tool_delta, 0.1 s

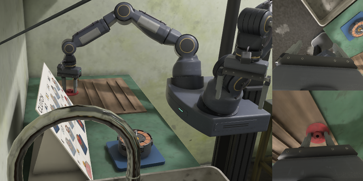R -304 584 1446, 0 100 0, -98 0 19, 46. L 318 331 813, 0 100 0, -88 0 48, 110. Base. Camera 611, 2 37 93, 100 -6 0

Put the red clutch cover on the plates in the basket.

R499500500500500500460 L500500500 B500500500
